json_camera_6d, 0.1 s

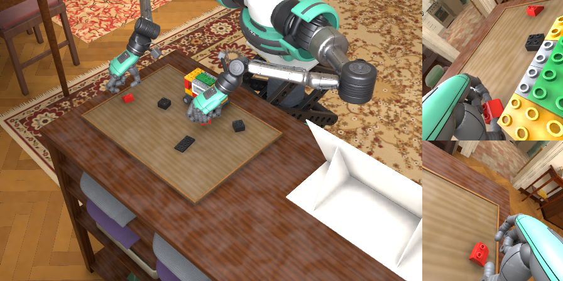R -281 -165 1744, 0 71 70, -87 34 -35, 23, tips 16 20 107, 16 74 108, 6 43 74, -10 40 66, -21 39 60. L -20 -60 1647, 1 71 70, 95 -23 23, 15, tips 18 -25 106, 17 -68 108, 6 -44 66, -10 -40 59, -21 -40 53. Base. Camera 1969, -1 -71 -70
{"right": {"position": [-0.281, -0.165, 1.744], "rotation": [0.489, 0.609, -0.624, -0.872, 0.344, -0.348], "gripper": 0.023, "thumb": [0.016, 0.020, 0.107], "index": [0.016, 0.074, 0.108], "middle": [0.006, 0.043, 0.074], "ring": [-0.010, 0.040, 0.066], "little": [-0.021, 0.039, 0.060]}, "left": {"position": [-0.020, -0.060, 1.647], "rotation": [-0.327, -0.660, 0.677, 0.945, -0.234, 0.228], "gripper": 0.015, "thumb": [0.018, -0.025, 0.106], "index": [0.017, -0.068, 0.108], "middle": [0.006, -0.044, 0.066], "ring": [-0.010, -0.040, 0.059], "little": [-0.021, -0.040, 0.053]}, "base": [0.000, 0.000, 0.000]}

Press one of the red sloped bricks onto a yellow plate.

{"right": {"position": [-0.281, -0.165, 1.744], "rotation": [0.489, 0.609, -0.624, -0.872, 0.344, -0.348], "gripper": 0.024, "thumb": [0.016, 0.020, 0.106], "index": [0.016, 0.074, 0.108], "middle": [0.006, 0.043, 0.074], "ring": [-0.010, 0.040, 0.066], "little": [-0.021, 0.039, 0.060]}, "left": {"position": [-0.019, -0.080, 1.631], "rotation": [-0.266, -0.674, 0.689, 0.964, -0.189, 0.187], "gripper": 0.001, "thumb": [0.018, -0.031, 0.104], "index": [0.018, -0.061, 0.105], "middle": [0.006, -0.044, 0.064], "ring": [-0.010, -0.041, 0.058], "little": [-0.021, -0.041, 0.052]}, "base": [0.000, 0.000, 0.000]}
